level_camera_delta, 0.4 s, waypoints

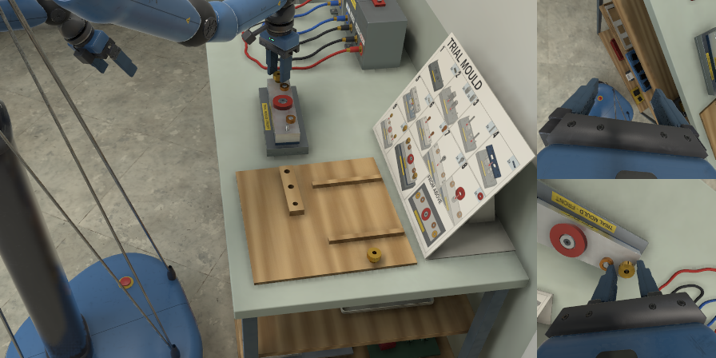R 26 881 1308, 0 100 0, -68 0 73, 36. L -378 844 1274, 42 87 26, 83 -24 -51, 94. Base. Camera 968, 0 69 72, 100 0 0

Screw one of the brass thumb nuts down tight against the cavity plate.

R500500500500395500500 L500500500 B500500500
